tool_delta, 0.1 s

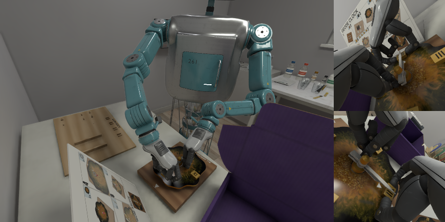R 16 449 342, 0 100 -3, 73 -2 -68, 15, tips 18 26 105, 18 67 106, 6 45 63. L 89 434 380, -18 95 -25, 49 30 82, 0, tips 9 -49 121, 19 -44 123, 7 -44 67. Base. Camera 1288, 2 50 87, 100 -5 0

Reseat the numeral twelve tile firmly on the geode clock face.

R499501497500500500499t500500500i500499500m500500500 L496506514498499500500t506501501i500502499m500500500 B500500500
